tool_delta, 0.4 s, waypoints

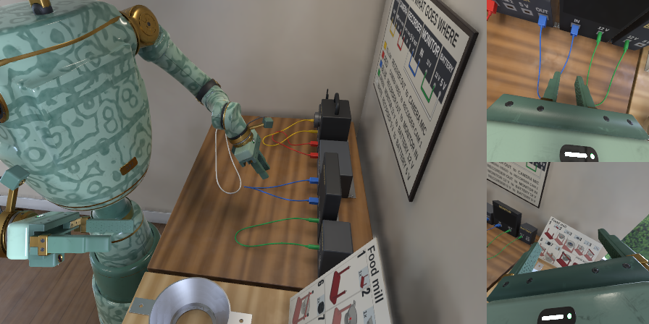R -200 385 325, 99 9 4, 9 -62 -78, 110. L 44 640 769, 49 87 -7, -15 1 -99, 29. Base. Camera 1632, -2 62 79, 100 3 0

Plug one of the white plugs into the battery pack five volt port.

R499500501500500501500 L474500472500499500500 B500500500
